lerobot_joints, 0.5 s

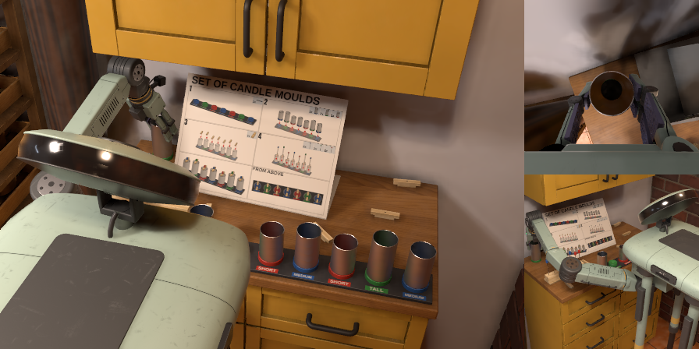R joints -61 102 72 69 81 86 9, 861 224 92, 40 -15 -91, -34 -94 0, 53. Torso joints 611. Camera -478 -339 1017, 78 16 -60, 22 -97 3
{"j1.pos": -60.5, "j2.pos": 101.9, "j3.pos": 72.0, "j4.pos": 68.5, "j5.pos": 81.1, "j6.pos": 86.2, "j7.pos": 8.6, "grip.pos": 44, "t1.pos": 610.5}

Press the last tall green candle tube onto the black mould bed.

{"j1.pos": -61.8, "j2.pos": 103.3, "j3.pos": 70.5, "j4.pos": 67.8, "j5.pos": 79.6, "j6.pos": 88.2, "j7.pos": 10.1, "grip.pos": 34, "t1.pos": 610.5}
